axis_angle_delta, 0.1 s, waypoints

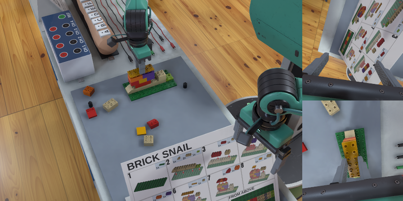R 561 -267 121, -1 0 -100, -20 -98 0, 25. L 602 297 297, 1 0 -100, 0 -100 0, 110. Base. Camera 1057 545 1020, -36 -55 -75, -81 58 -3

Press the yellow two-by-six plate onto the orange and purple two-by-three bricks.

right position: -0.1 0.0 -1.0; rotation: 0.95 -0.25 -0.20 0.1; gripper: 0.0
left position: 0.0 -0.1 0.0; rotation: 0.37 0.92 0.13 0.4
base: 0.0 0.0 0.0
